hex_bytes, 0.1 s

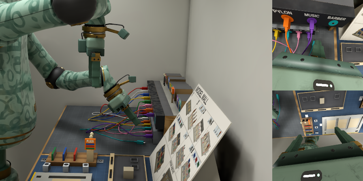R -115 240 1171, 0 100 0, 18 0 -98, 110. L 16 450 1433, 64 77 -8, -14 1 -99, 0. Base. Camera 539, 1 23 97, 100 -3 0

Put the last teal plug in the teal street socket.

8008008008008008000007D37FC8467EF7FD816FFF800800800
